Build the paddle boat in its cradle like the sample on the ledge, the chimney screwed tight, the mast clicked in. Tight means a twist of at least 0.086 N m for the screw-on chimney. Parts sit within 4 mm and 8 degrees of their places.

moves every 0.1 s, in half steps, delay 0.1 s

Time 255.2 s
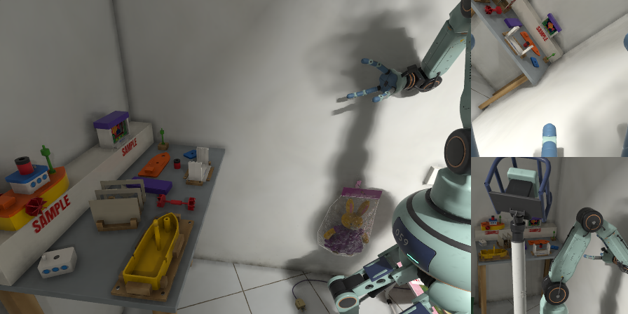C528 R618538466402512484481465592142t500418647i571541647m429541647e653472418

hold
B503500499
B509501497
B519501494
B529502491
B538502488
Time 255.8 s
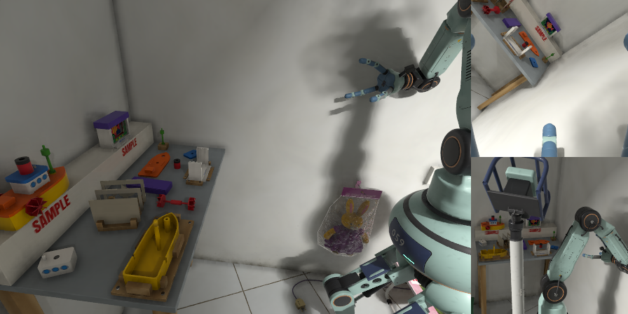C528 R614538466402512486482465592142t500418647i571541647m429541647e649472417

B545502486
B553503484
B559503482
B563503480
B565503479
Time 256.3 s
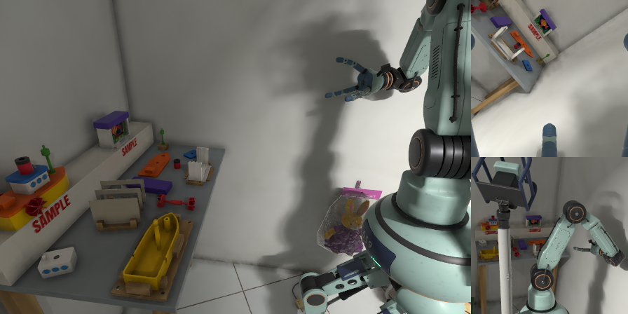C528 R588538463401512492488465593142t500418647i571541647m429541647e619472412

B568503478
B569503478
B568503479
B566503479
B562503480
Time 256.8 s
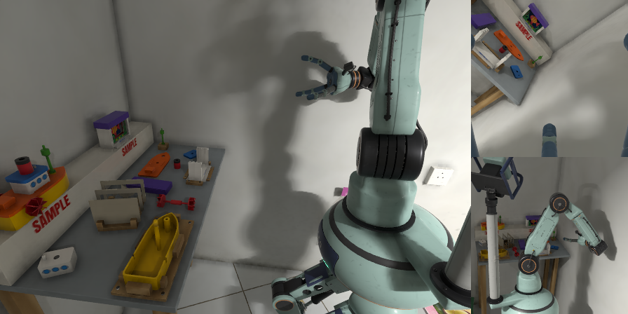C528 R558538463401512500496465594142t500418647i571541647m429541647e585472410

B558503482
B552503484
B546502485
B537502488
B530502491
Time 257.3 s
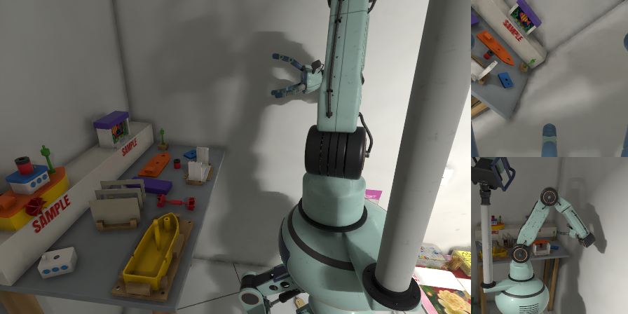C528 R538538464401512506501465594142t500418647i571541647m429541647e564472409

B520501494
B510501497
hold
hold
hold
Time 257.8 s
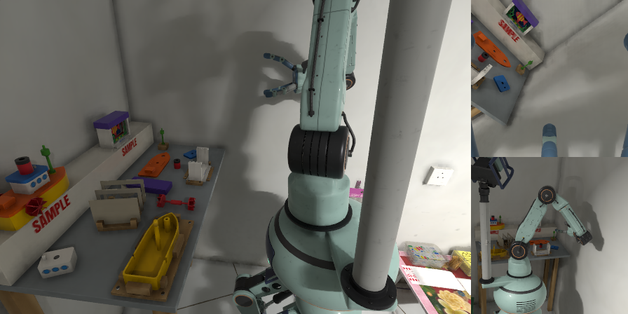C528 R533538465401512507503465594142t500418647i571541647m429541647e555472409

hold
hold
hold
hold
R492506499496498497500t500512500i490494500m510494500
R481514494489494493500
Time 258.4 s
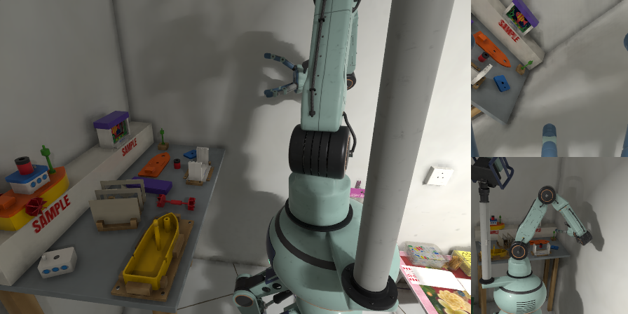C528 R533538465401512507503465594142t500418647i571541647m429541647e555472409

R463528491481490490500t500510499i491495499m509495499
R448540488472486485500t500506499i491495499m509495499
R434552484463484478500t500506500i490495500m510495500
R425558479459482475500t500506500i490494500m510494500
R422560473458480473500t500506500i489494500m511494500
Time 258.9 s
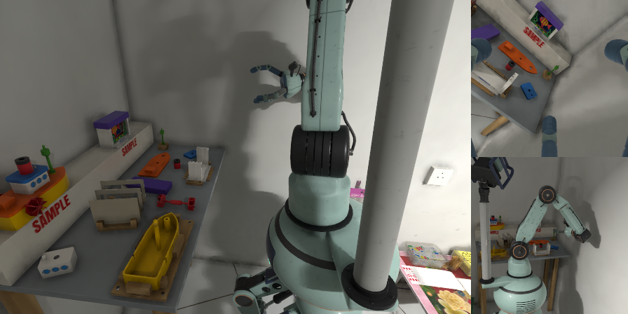C528 R519548461404525491488491599109t500435647i553531647m447531647e548473413

R424562469460480469500t500507500i490494500m510494500
R427562465464484466500t500508500i490494500m510494500
R429562460467484464500t500509500i490494500m510494500
R432560456469484462500t500509500i490494500m510494500
R432560454471486461500t500509500i490494500m510494500
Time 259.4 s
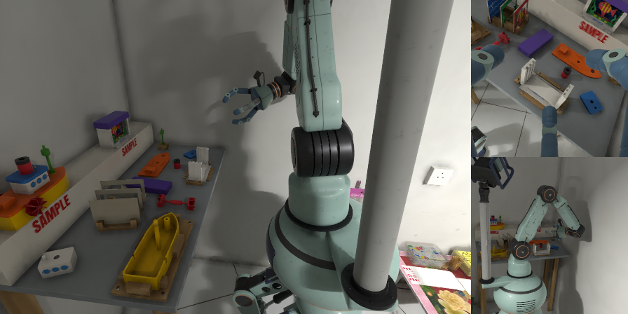C528 R501564452416542465475528593080t500446647i539523647m461523647e539476416

R433562448475486459500t500511500i490494500m510494500
R437560445479488458500t500512500i489494500m511494500
R441558443485488458500t500512500i491495500m509495500
R442558439486488455500t500512500i495497500m505497500
R443558432490490455500t500512500i497498500m503498500
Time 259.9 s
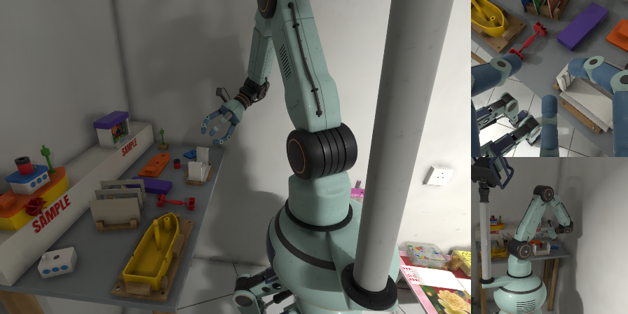C528 R483583436445560442482559578042t500465647i523513647m477513647e523480416

R445558430497492456500t500503499i494497498m506497498
R447556430501492458500t500511495i482490491m518490491
R448554426503492459500t500504499i496498498m504498498
R451552429506494463500t500511497i491495496m509495496
R458550435508494469500t500498503i510505505m490505505
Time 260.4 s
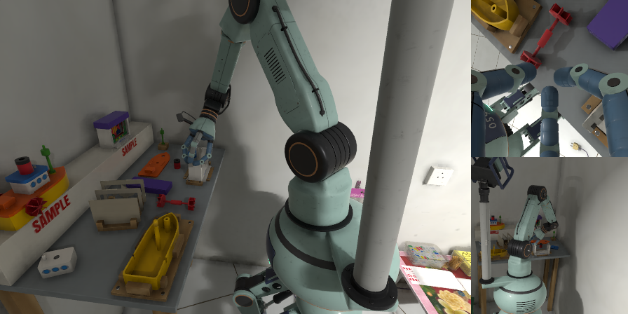C528 R470598419475574437500565576015t500478644i511506642m489506642e510483411

R469546447507496477500i509505504m491505504
R479538460504498485500
R489526477503500494500
R497516490502500498500
R500508498
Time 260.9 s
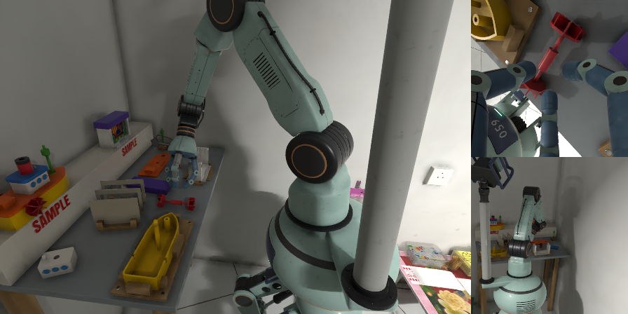C528 R463609407493580440510560579031t500476647i520512646m480512646e500488407

hold
hold
hold
R502504498
R501512494
R502522486500498500500
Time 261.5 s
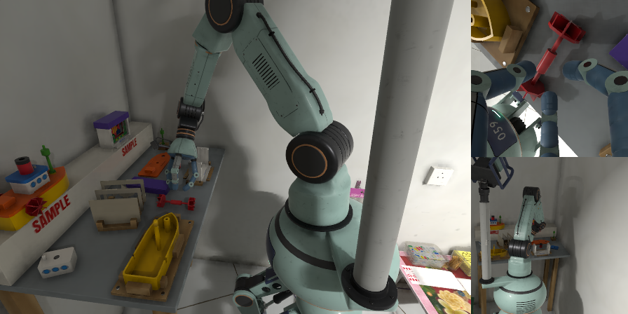C528 R463610407493580440509560579031t500476647i520512646m480512646e500488408

R502528482
R500530480500498500500
R499528478
R500522482
R499514490
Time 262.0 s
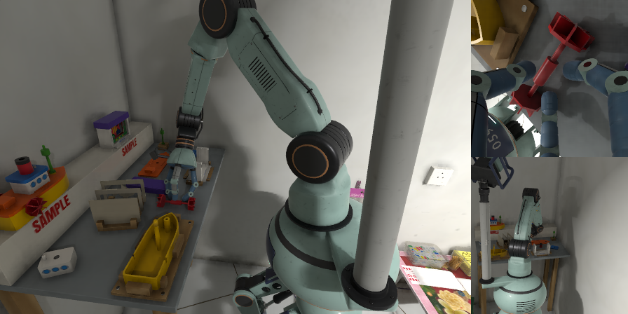C528 R463618401494580440508560579031t500476647i520512646m480512646e495492408

R500506496
R500502500
hold
R500500500t500506500i496497500m505497500
Rt500504500i498499500m502499500
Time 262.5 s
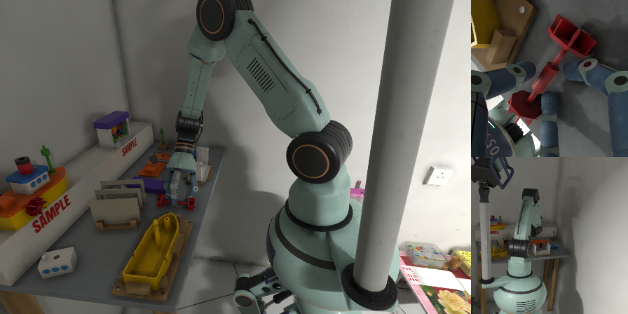C528 R463619401494580440508560579029t500478647i520511646m481511646e495493408

Rt500505498i494497498m505497498
Rt500505500i496498500m504498500
hold
Rt500499500i501500500m499500500
Rt500503498i497497498m503498498
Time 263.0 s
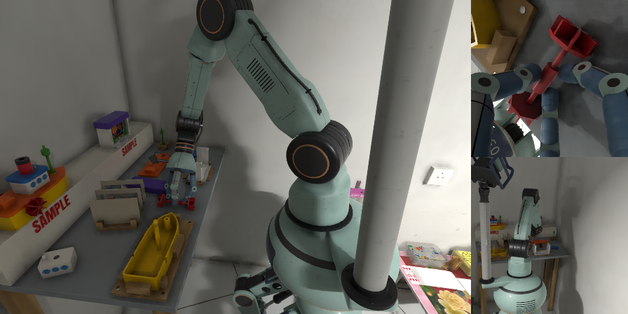C528 R463619400494580440508560579020t500482647i515510647m485509647e495493408

Rt500503497
Rt500505498i495497498m504497498
hold
Ri497497499
hold
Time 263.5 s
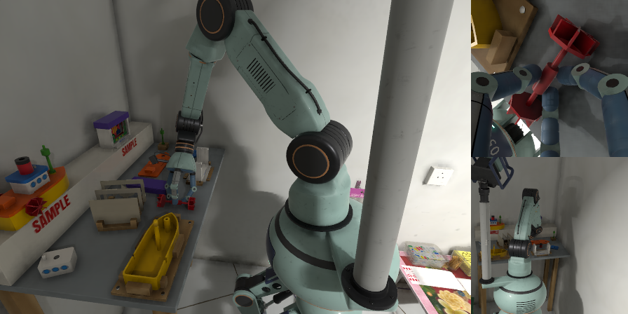C528 R463619400494580440508560579017t500482646i513509645m487509645e495493408

hold
R500492500
R500482500
R500464500
R500448498
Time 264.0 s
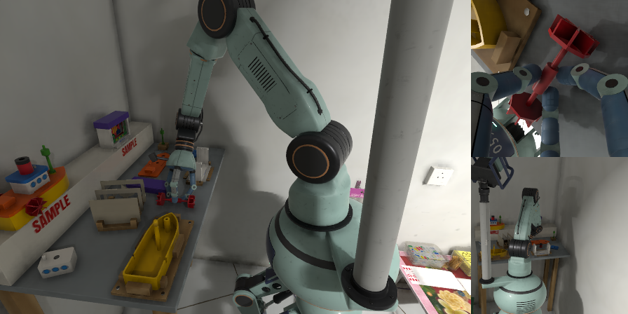C528 R463615401493580440508560580017t500482646i513509645m487509645e497490406

R500434484504500500500
R498430464510500499500
R494436434520500498500
R493446408528502497500
R492454386534502496500
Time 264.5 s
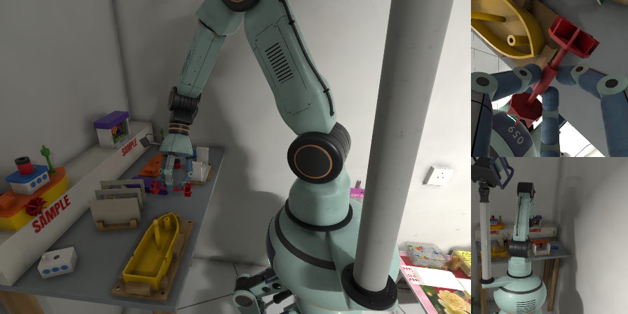C528 R462599388495588453510548587017t500482646i513509645m487509645e510476389

R490460374538500497500
R490462370538500497500
R490464370538502497500
R491472382534504498500
R491484396530504496500
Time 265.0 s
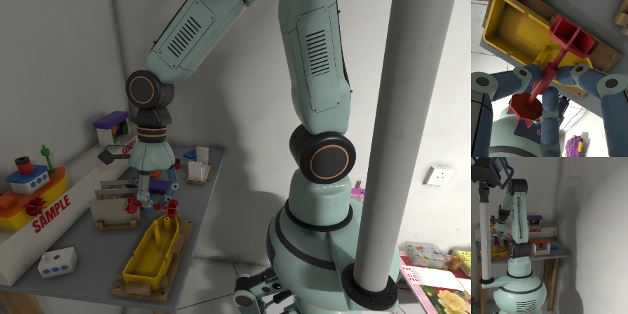C528 R459590358497599485511516598016t500482646i513509645m487509645e523469375

R494502422522502497500
R496524448514502498500
R497542476506502499500
R499552494
R500554500
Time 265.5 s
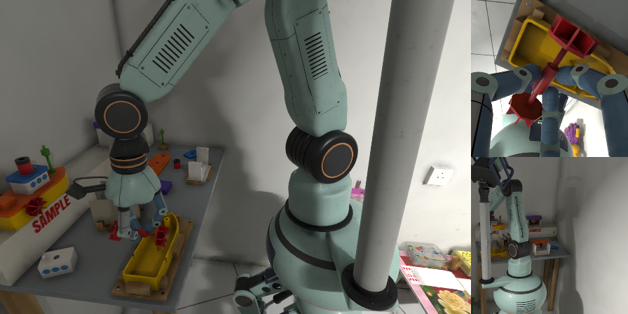C528 R457595344499600500512500599016t500482646i513509645m487509645e516472368

R500546500
R500532500
R500520500
hold
hold
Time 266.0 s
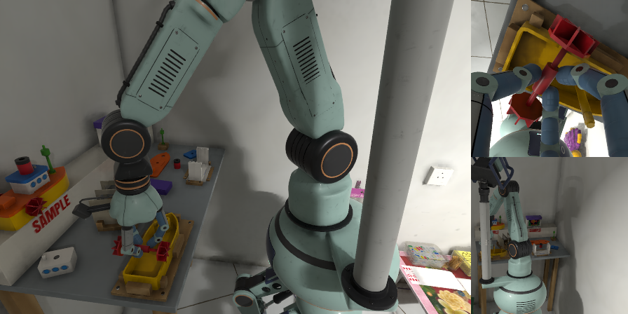C528 R457605344499600500512500599016t500482646i513509645m487509645e509475365

hold
R502500502
R502502502500498502500
R504504501
R506504503
R509504505500498500500
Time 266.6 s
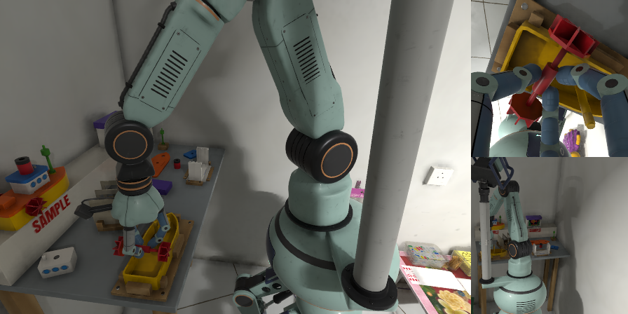C528 R457605344498600500512500599016t500482646i513509645m487509645e509475365

R509506505500498502500
R506506503500498502500
R504508501
R502510502
R500510500
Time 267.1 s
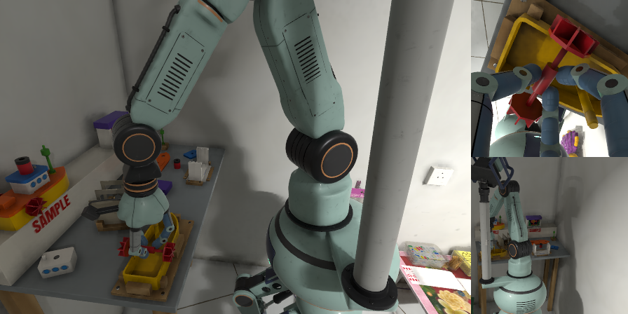C528 R459607345497600500510500599016t500482646i513509645m487509645e509475365

R500510500
R500510500
R500512500
R500512500
R500510500
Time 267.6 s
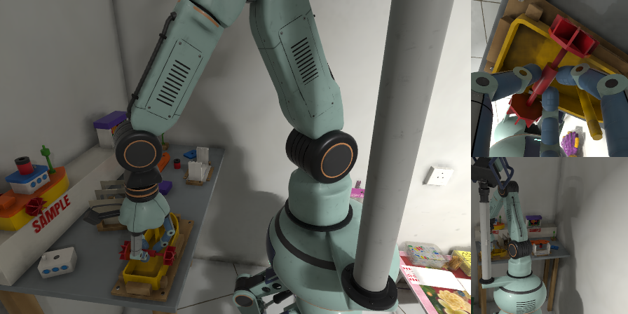C528 R459610345497600500510500599016t500482646i513509645m487509645e507476365

R500510500
R500510500
R500512500
R500512500
R500510500
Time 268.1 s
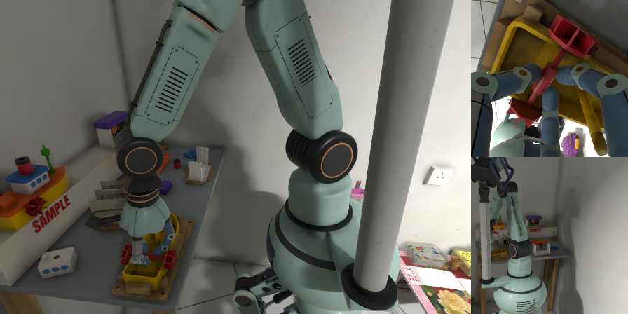C528 R459613345497600500510500599016t500482646i513509645m487509645e504478364

R500508500
R500508500
hold
hold
R500500500
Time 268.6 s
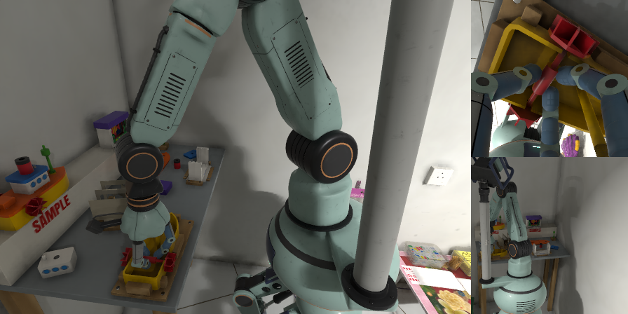C528 R459615345497600500510501599016t500482646i512509645m487509645e503478364

hold
hold
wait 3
Rt500504499i499498499
Rt500501500i501499500m499499501
Rt500499500i504501501m496501501
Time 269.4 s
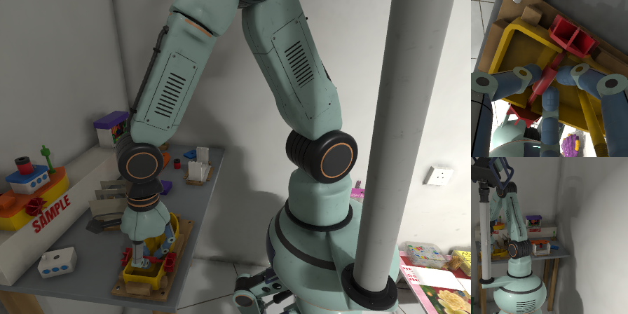C528 R459615345497600500510501599016t500482646i512509645m487509645e503478364

Rt500498500i505501501m496501502
Rt500498500i505501501m495501501
Rm495501502
R502502500i505501502m495501502
Ri505501502m494501502
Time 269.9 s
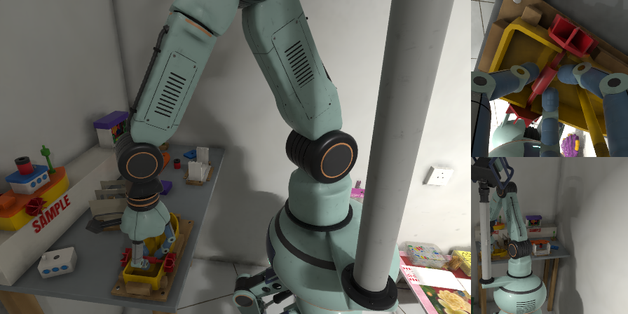C528 R459614345497600500510500599021t500480647i515510646m485510646e504478364

R502494500i505501502
R500484500i505501501m494501501
R500464500
R500442500i499500500m501500500
R500426502502498500500i497500499m503500499
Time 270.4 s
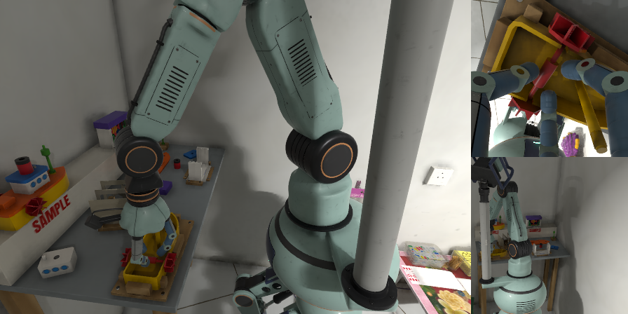C528 R459609345497600500510500599028t500480647i520511647m480511647e510475366

R499420504504496500500
R492428519510486501500
R488444536518476502500t500497500i503501500m497501500
R479464557530462500500t500488500i510505500m490505500
R473482574540450497500t500489500
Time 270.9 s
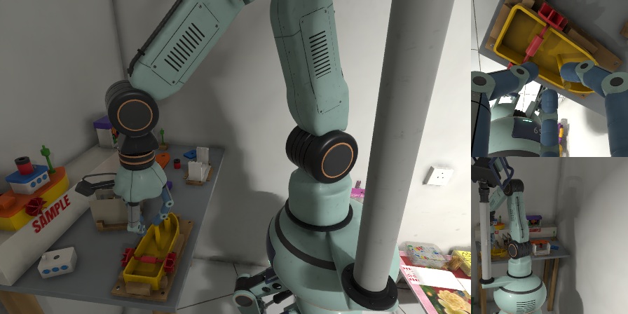C528 R457590351495599510496490599029t500477647i519511647m481511647e520470369

R470492584547444492500i507504500m493504500
R469496592551442490500
R467498593552442483500
R467500595554442479500
R467500593549448476500
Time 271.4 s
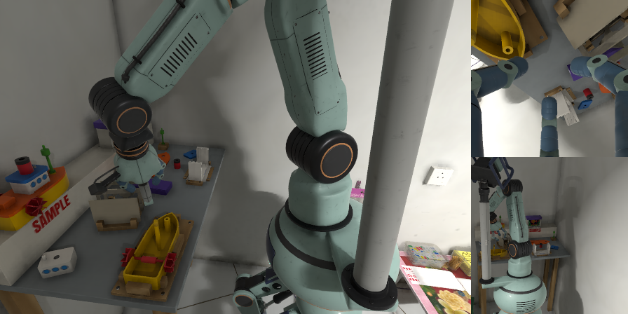C528 R450588376491588547445456571048t500468647i528516647m472516647e513473368

R467500595545452472500
R464504601529456472500
R463508609508462471500
R462510616484468472500
R459512622465472474500
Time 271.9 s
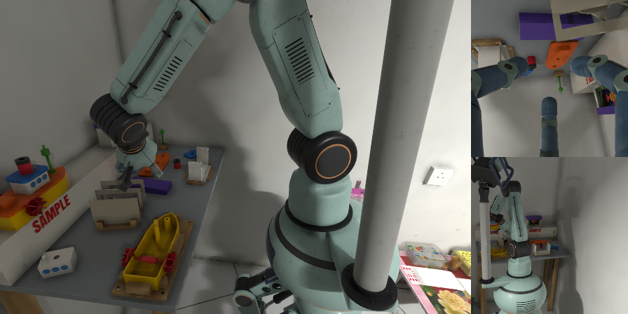C528 R441588404490578562412464532048t500468647i528516647m472516647e506476373

R459512622455476477500
R460512618453478482500
R462514614454476486500
R463518607454476488500
R465526595457476491500
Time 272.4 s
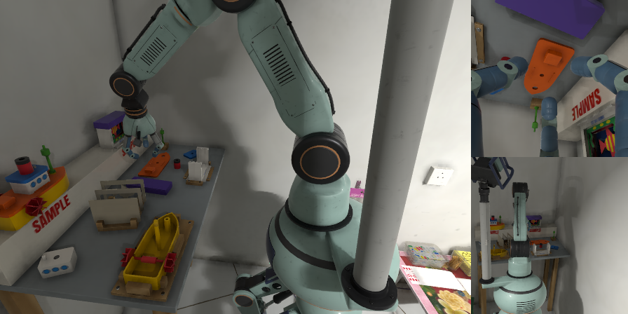C528 R431592435497597522403492522048t500468647i528516647m472516647e497485393

R475536572467482494500
R485544542481488496500
R494552519492494499500
R499554504
R500550500
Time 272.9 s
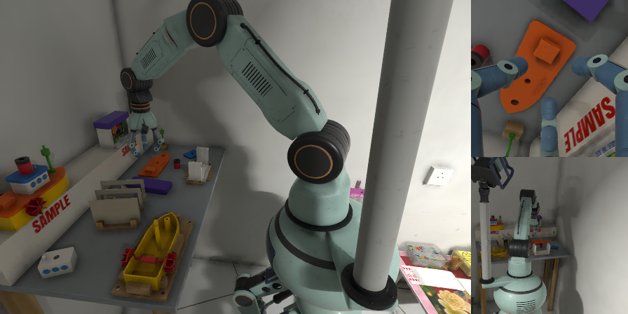C528 R427602448501600500401501511048t500468647i528516647m472516647e489497405

R500538500
R500526500
R500514498
hold
R500500500
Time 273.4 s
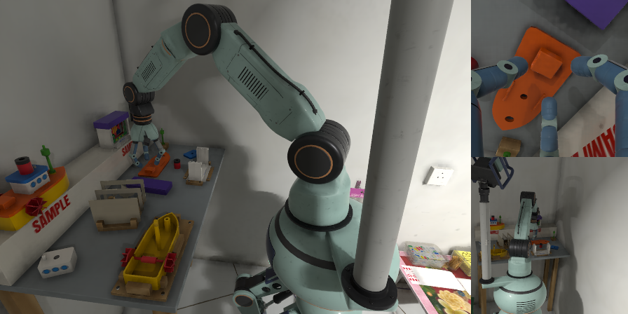C528 R427612448500600500401500511048t500468647i528516647m472516647e486500407

hold
hold
R502508502
R504516501
R506526503
R506532503
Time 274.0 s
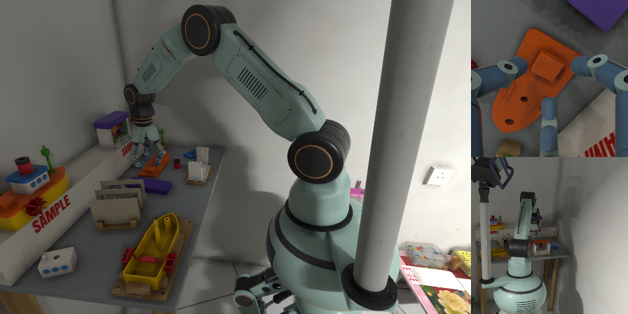C528 R428614448500600500401500511048t500468647i528516647m472516647e486502408

R504528501
R500520500
R500510500
hold
hold
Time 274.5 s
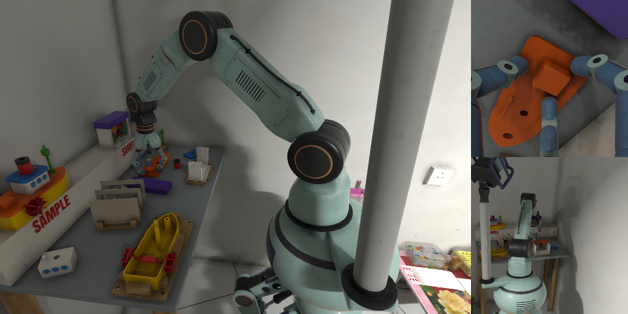C528 R428619448500600500401500511048t500468647i528516647m472516647e484504409

Rt500506500i495497500m505497500
Rt500512500i489494500m511494500
Rt500512500i489494500m511494500
Rt500513500i489494500m511494500
Rt500501499i497499498m503499498
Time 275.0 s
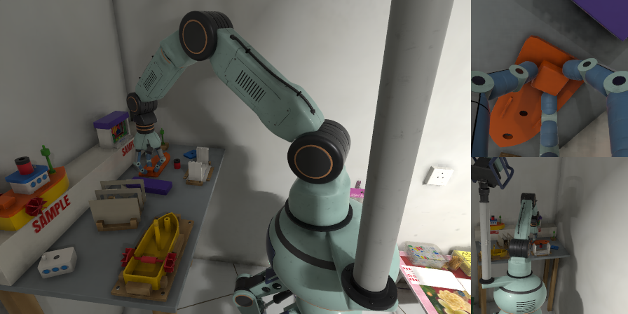C528 R428619448500600500401500511029t500479647i520511648m480511648e484504409

Rt500503497i493497496m507497496
Rt500506495i489494493m511494493
hold
Ri489495495m511495495
hold
hold
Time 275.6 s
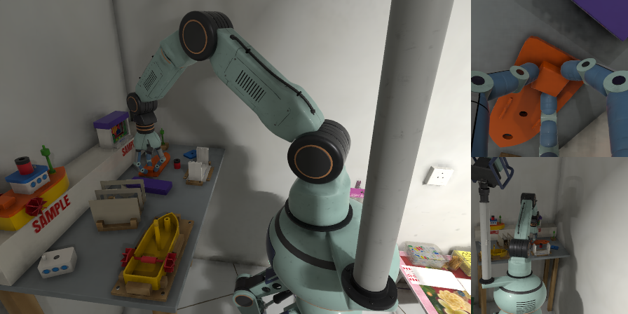C528 R428619448500600500401500511027t500480645i520510646m480510646e484504409

R500494500
R500484500
R500466500
R500448500
R500430500
R502420498
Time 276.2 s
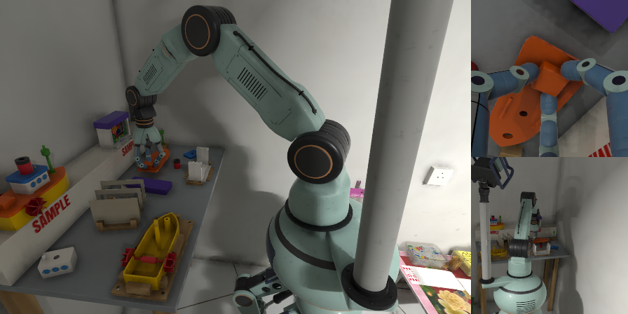C528 R428610448500600500401500511027t500480645i520510646m480510646e488498407

R504422487
R509428473
R515446446
R522466421
R530482400
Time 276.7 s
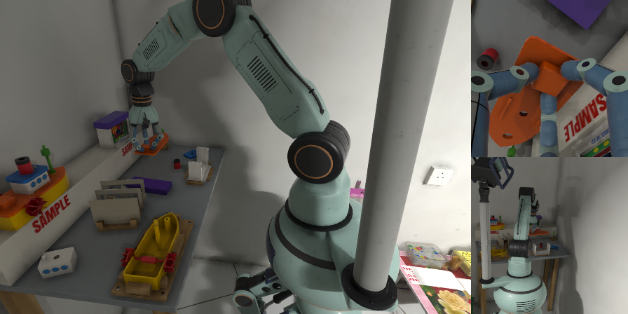C528 R431593440500600501401500511027t500480645i520510646m480510646e496487398

R534490387t500506498i489497495m511496495
R536494383
R537496377
R537496377
R535494379
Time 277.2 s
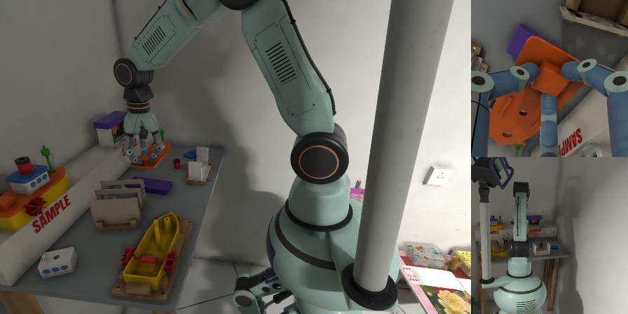C528 R439590408500600501401500511027t500480646i519511646m480511646e507476383

R536494381
R536494381
R535496379m513496495
R535496379
R535494379
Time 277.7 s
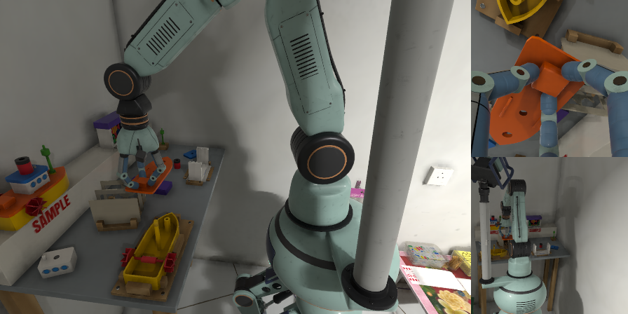C528 R449589376500600502401499511027t500480646i519511646m480511646e517471374

R536496381
R534498385
R531502393
R526508414
R518512437
